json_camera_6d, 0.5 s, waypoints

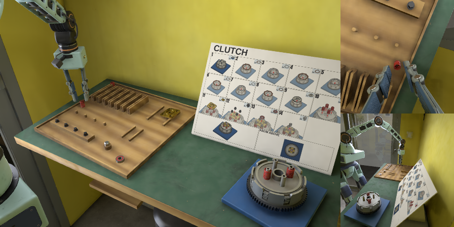R -342 -70 1154, 5 84 55, -100 4 4, 31. Base. Camera 610, -6 -84 -54
{"arm": {"position": [-0.342, -0.070, 1.154], "rotation": [-0.008, 0.547, -0.837, -0.999, 0.041, 0.036], "gripper": 0.031}, "base": [0.000, 0.000, 0.000]}

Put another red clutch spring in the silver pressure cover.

{"arm": {"position": [-0.342, -0.058, 1.161], "rotation": [-0.007, 0.548, -0.837, -0.999, 0.041, 0.035], "gripper": 0.031}, "base": [0.000, 0.000, 0.000]}
